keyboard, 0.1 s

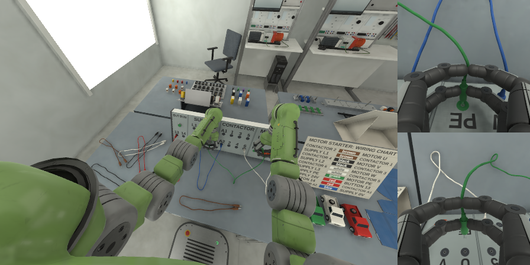R 333 606 354, -4 98 -17, -97 0 25, 0, tips 18 -7 130, 18 4 129, -18 11 131, -18 -11 131. L 68 734 480, -4 98 -17, -98 -1 21, 0, tips 18 11 130, 18 -3 130, -18 -10 133, -18 11 133. Base. Head 14 50. Camera 1662, 0 77 64, 100 0 0

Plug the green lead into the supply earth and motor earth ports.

R> ring 0 1 0 L> r1 w3
